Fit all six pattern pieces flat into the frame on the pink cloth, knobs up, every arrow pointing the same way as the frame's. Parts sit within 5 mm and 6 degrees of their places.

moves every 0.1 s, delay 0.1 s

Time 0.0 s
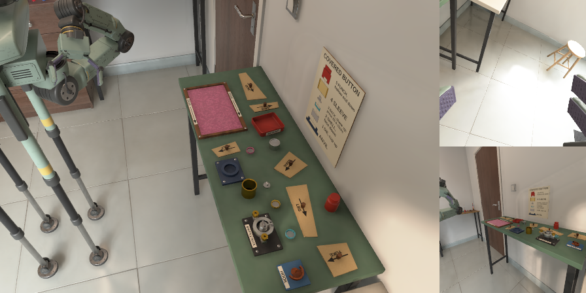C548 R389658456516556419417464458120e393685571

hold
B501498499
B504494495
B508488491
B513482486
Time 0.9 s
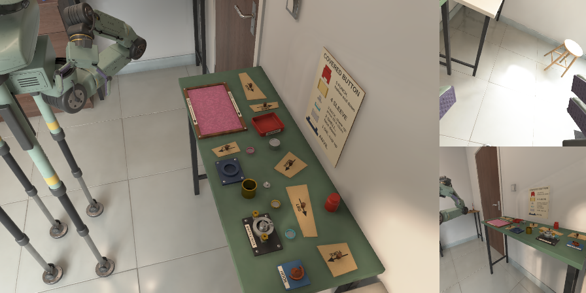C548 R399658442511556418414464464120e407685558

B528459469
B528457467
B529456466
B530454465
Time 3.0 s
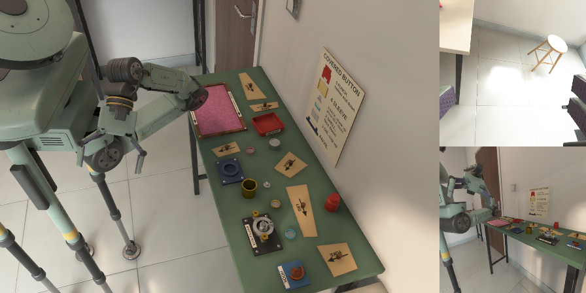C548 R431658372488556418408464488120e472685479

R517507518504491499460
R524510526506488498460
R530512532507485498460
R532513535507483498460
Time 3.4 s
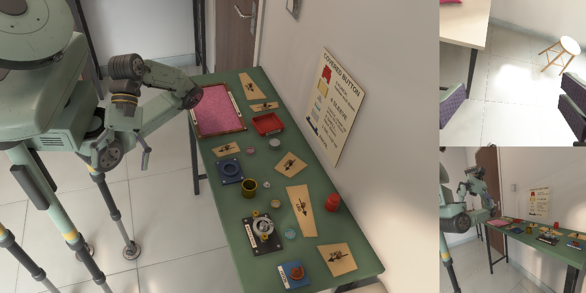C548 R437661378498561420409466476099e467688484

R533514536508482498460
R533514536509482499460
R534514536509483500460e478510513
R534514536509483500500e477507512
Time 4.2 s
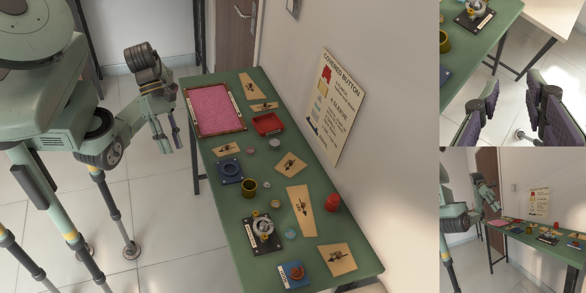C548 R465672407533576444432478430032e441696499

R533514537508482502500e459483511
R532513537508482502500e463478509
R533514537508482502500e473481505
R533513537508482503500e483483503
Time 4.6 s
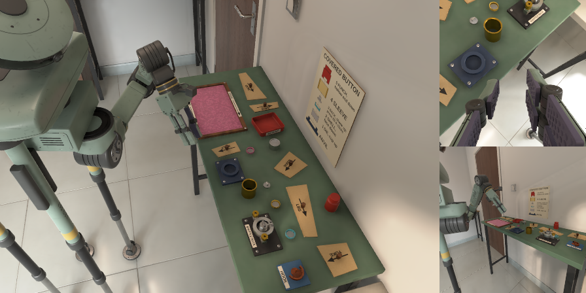C548 R479678422542582462452485414032e424690505

R533514537508482504500e491483501
R533515536507482504500e485473500
R533515536507483504500e488471499
R529514534507484504500
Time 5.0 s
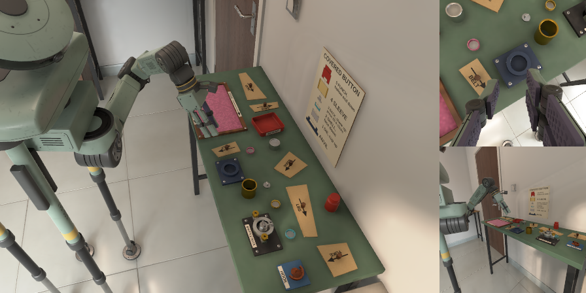C548 R492684437544588481475492403032e418682506

R525513528505486503500
R521512522504489502500
R514510515503493501500
R508508508502496501500
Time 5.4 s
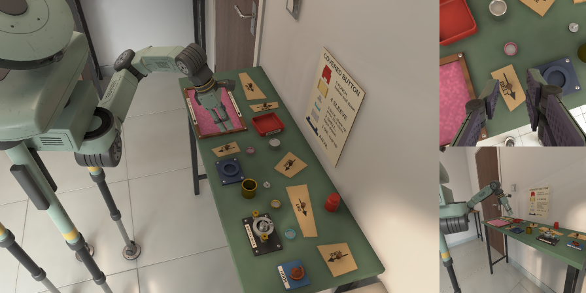C548 R503690449541591496495498400032e418675505

R504504503
R502501501501499500500
hold
hold
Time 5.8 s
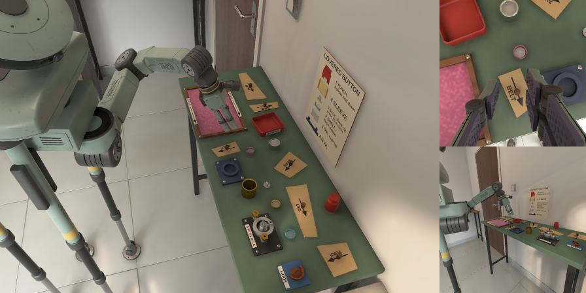C548 R505692451540591499499500400032e419675505

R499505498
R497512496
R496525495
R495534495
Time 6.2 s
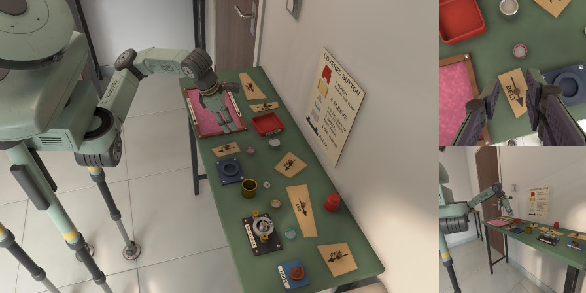C548 R505694450541591500499500400032e419676505

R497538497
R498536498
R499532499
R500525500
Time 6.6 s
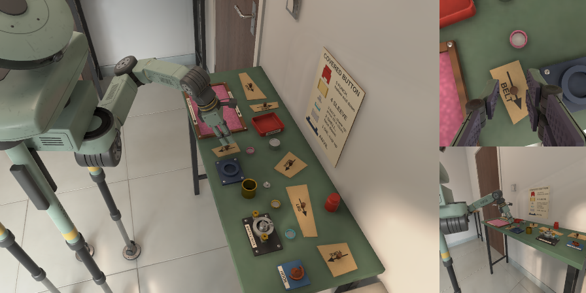C548 R503709449541591500499500400032e416684506

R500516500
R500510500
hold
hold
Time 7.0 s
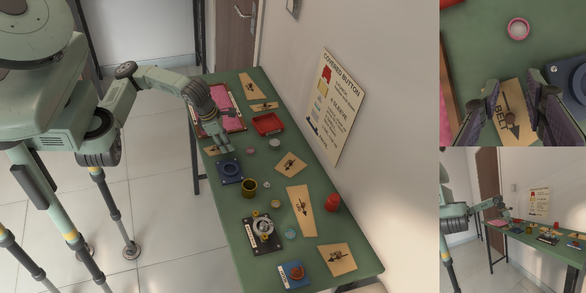C548 R503717448541591500499500400032e414688506

R500500500
hold
R500499500
R500494500
R500488500
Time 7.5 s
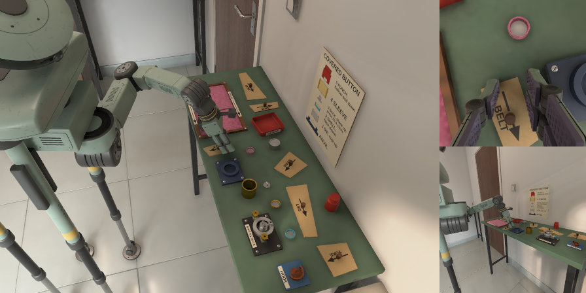C548 R503717449541591500499500400032e414688506

R500483500
R500481500
R500482500
R500486500
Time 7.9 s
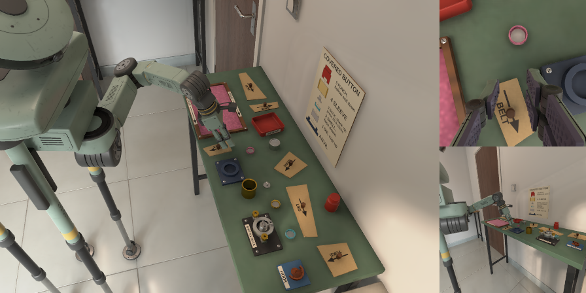C548 R503710449541591500499500400032e415685506

R500493500
hold
R500500500
hold
R499501500
R494504500499499500500
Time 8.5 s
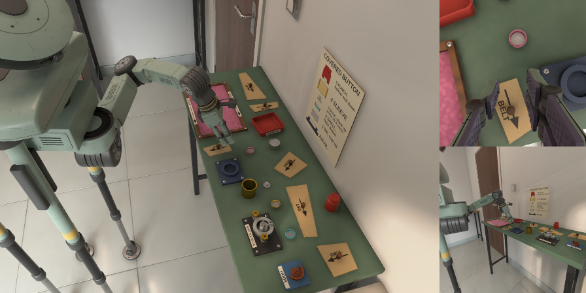C548 R503707449541591500499500400032e416682506

R489509501
R483517501500499501500
R482522501500499501500
R487521501e486517500
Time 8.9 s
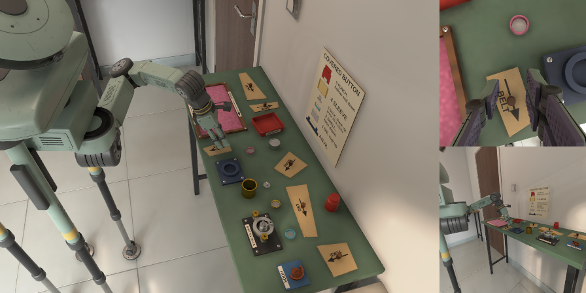C548 R498712449540592500500500400032e412685506

R494515501500499500500e492512500
R498507500e498504500
Re500500500
hold
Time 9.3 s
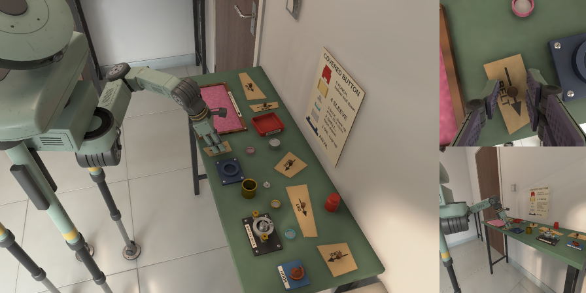C548 R496717449540592500501500400032e408690506

hold
R500501500500500500468
hold
hold
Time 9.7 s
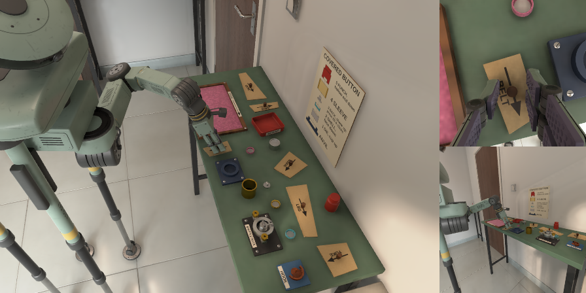C548 R496717449540592500501500400029e408690506

hold
hold
hold
hold
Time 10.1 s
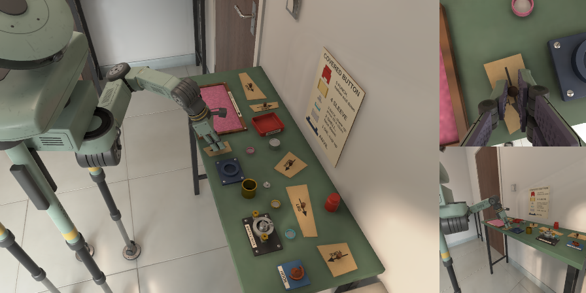C548 R496717449540592500501500400012e408690506

hold
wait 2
R500493502500499500500
R500487506500497500500
R500481516500492500500
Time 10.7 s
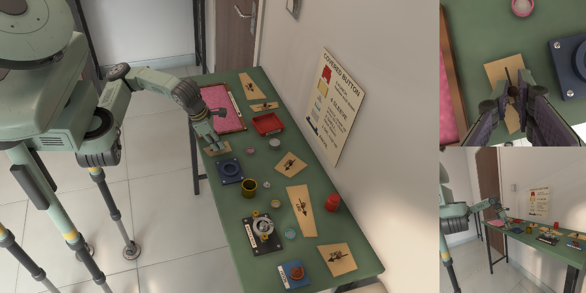C548 R496716449540592501502500400011e408690507

R501481526500487500500
R501484533500483500500
R501489536500480500500
R501492537500479500500
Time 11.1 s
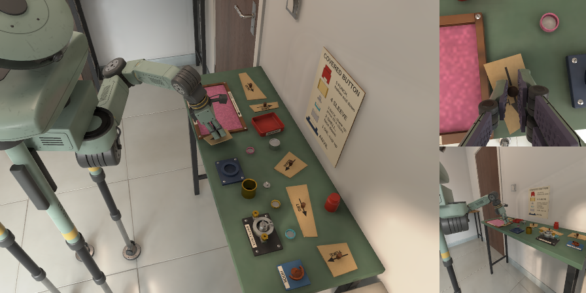C548 R496709459539592507518500402011e405685506

R501495537500480500500
R500497537501480500500
R500499536501481500500
R501499537501480500500
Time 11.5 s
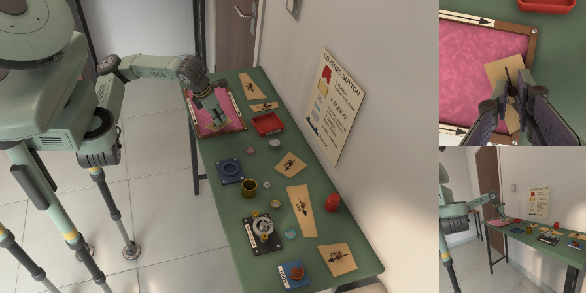C548 R497707474536592517545499411011e401681506

R501500537500480500500
R501500537500480500500e494484498
R500500536501480500500e495479497
R500499537501480500500e499481497
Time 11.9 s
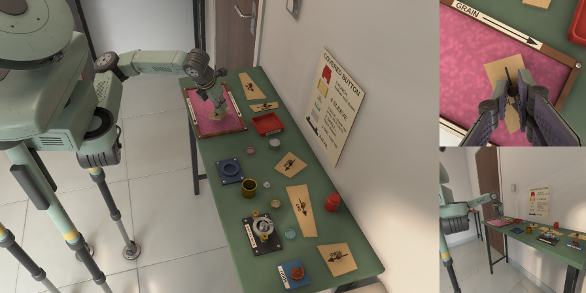C548 R497707489529592526568499427011e399677506

R501499536500481500500e503491499
R501500537500480500500
R500501536501480500500
R500501535501481500500
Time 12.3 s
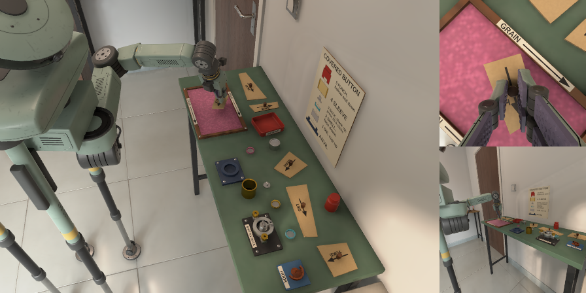C548 R498706504520592534586500449011e400672505

R500502536501481500500
R501503535501481500500
R501504533501482500500
R500505529500484499500
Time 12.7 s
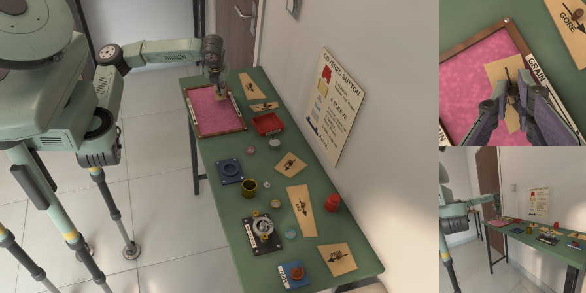C548 R498707519510592538597500475011e404670505

R500506523500487499500
R500507515501492500500
R500507509501495500500
hold
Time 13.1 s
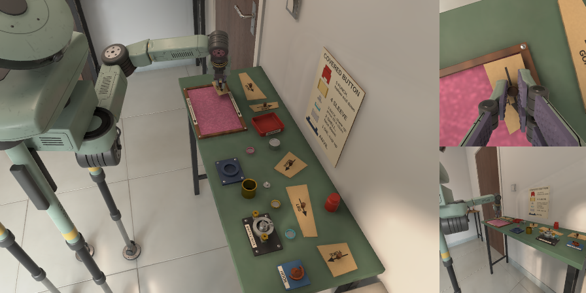C548 R498710529503592540600500493011e408670505

R500501501
hold
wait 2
R500501499
R501503499
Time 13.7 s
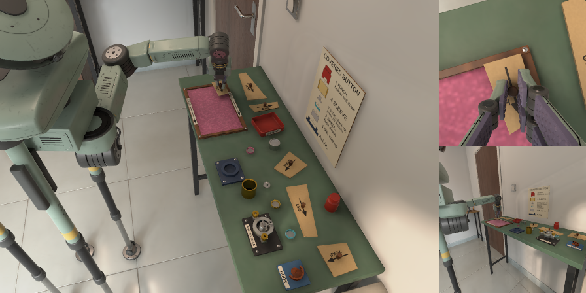C548 R498711530502592540600499495011e408671505

R501505500
R500506500
R500506500
R500506499
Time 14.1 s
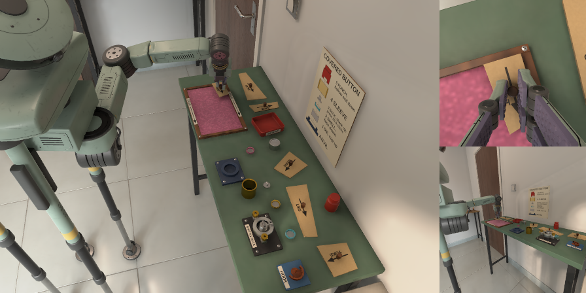C548 R499713530502592540600499495011e408672505

R500505499
R500505500
R500504502
R501503503
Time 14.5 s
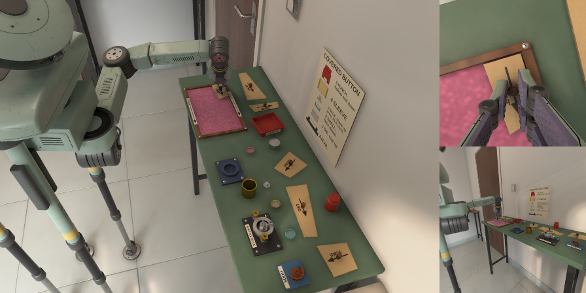C548 R499715530502592540600500495011e408673505

hold
R501501501
hold
hold
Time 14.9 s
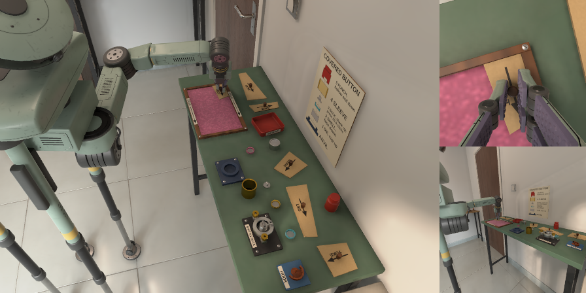C548 R499716531502592540600500495011e408673505

R500500500499500500521
hold
R500500500500500500500
hold
hold
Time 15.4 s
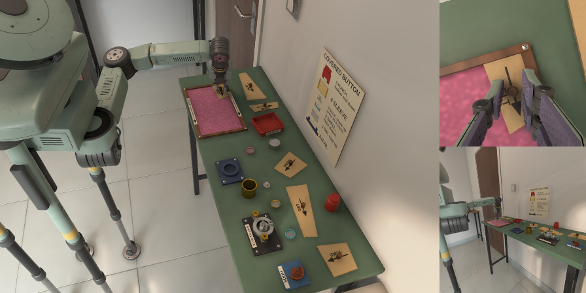C548 R499716531502592540600500495025e408673505

hold
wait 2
R500493500
R502486499
R509480495
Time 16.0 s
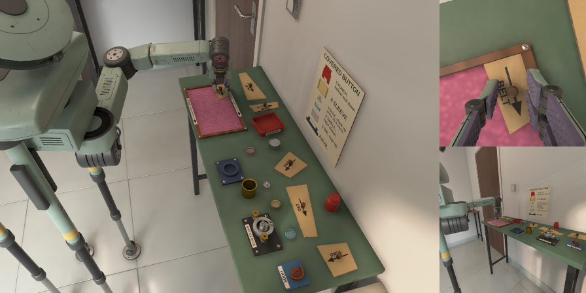C548 R499715531502592540600500495032e408673505

R519481490e520482496
R533486483501499501500e532477493
R545490477502499500500e545481491
R551493473502499500500
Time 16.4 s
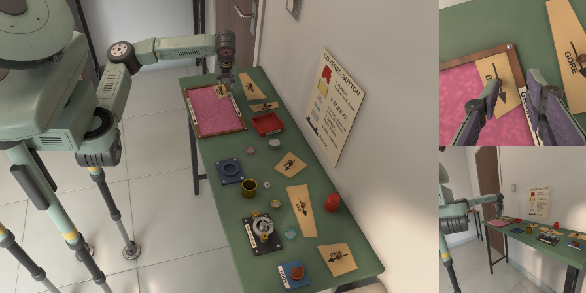C548 R506708527502592540600500496032e416666504

R552494473
R551495474501499500500
R551496474502499500500
R543499477
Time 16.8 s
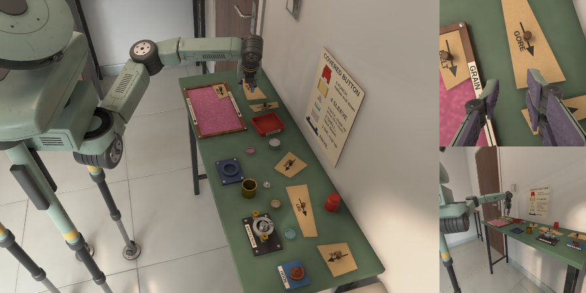C548 R527705515501591542600500497032e438663498

R534502482
R522505489501500499500
R512506494
R504505498
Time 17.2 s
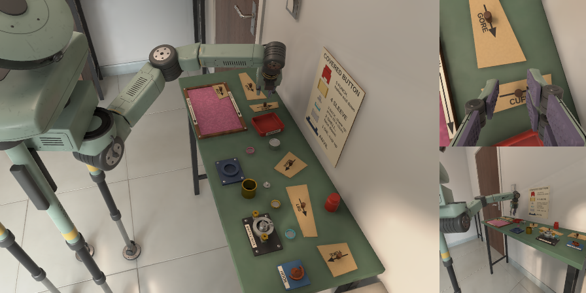C548 R542705507500590543600501498032e453663490

hold
hold
hold
hold
hold
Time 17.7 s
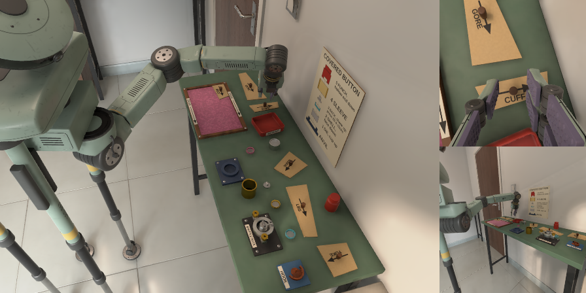C548 R543707507501590544600500498032e453664490

R500506500
R501513500
R501520500
R501522499
R500518500
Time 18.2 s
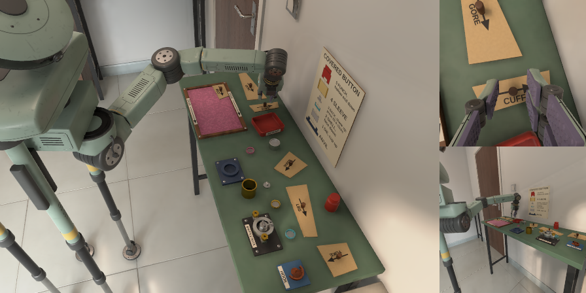C548 R543711507501590543600500498032e453666491

R500511500
R500505500
hold
hold
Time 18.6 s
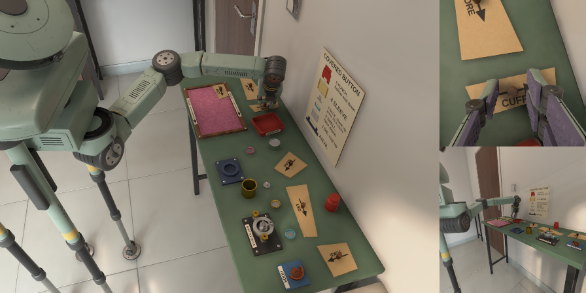C548 R543717507501590544600500498032e453668492

hold
R500500500500500500468
hold
hold
hold
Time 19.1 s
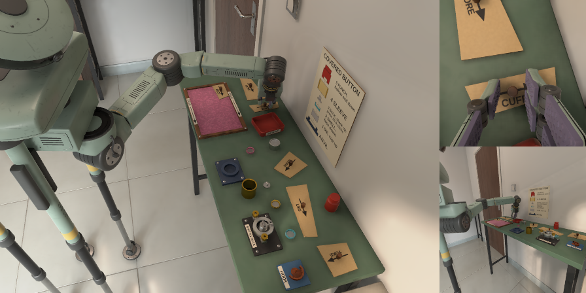C548 R543717506501590544600500498026e453668492

hold
hold
hold
hold
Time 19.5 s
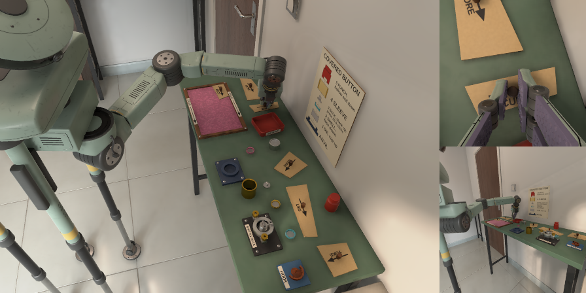C548 R543717506501590544600500498012e453668492

hold
hold
R499493500500502500500
R497485500500504500500
R492478500500509500500
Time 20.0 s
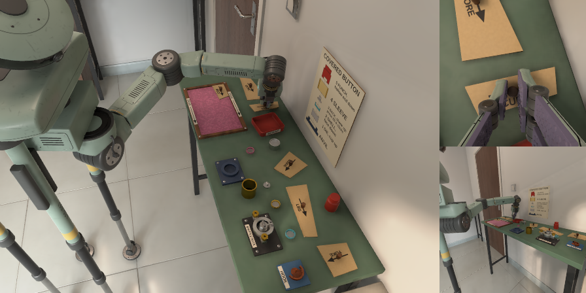C548 R543715506502590544600500496011e453668492

R487477500500514500500
R484479501500518500500
R483482500500520500500
R483486500499520500500
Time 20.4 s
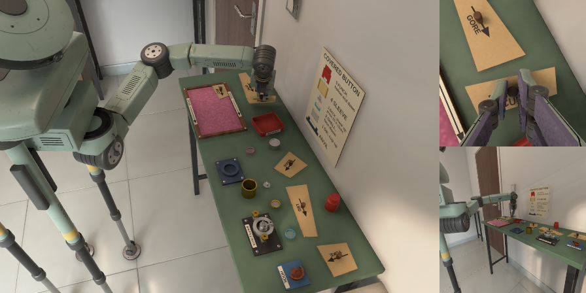C548 R538706507511590543597500476011e444663495

R483488500499520500500
R482490500500521500500
R483491499500520501500
R483492500500520501500
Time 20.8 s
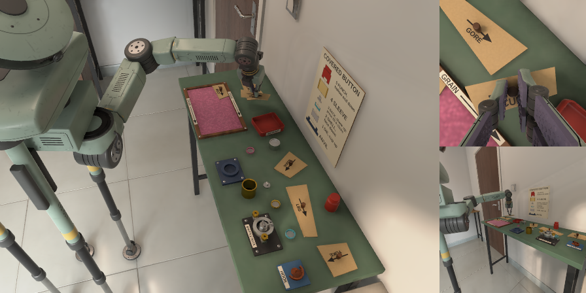C548 R530701507523590538586500448011e430662500

R483492500500520500500
R483493500499520500500
R483494500499520500500
R483495499500520500500e474513505
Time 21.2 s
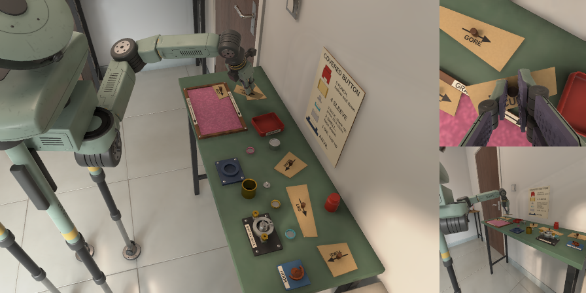C548 R523698506532590529567500426011e418664503

R482496499500521500500
R482498499500521500500
R483500500500520500500
R483503500500520501500
